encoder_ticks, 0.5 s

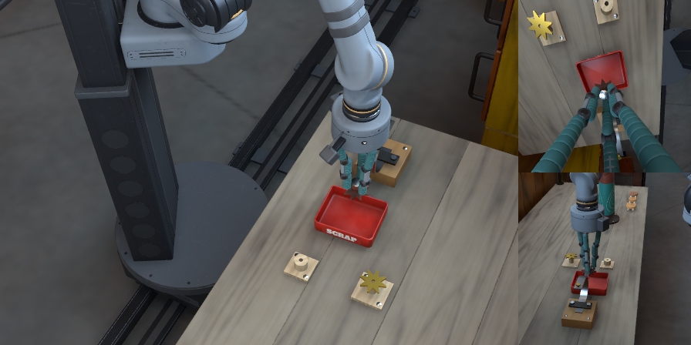R joints 52 -10 37 119 -7 29 -142, 401 -340 102, 0 1 -100, -100 -2 0, 20. Torso joints 707. Base. Camera 280 -1242 1212, -4 64 -76, 100 -1 -6
2639,1934,2464,3397,1973,2383,437,20,707,0,0,2048

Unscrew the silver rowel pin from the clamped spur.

2638,1934,2464,3397,1972,2383,439,35,707,0,0,2048
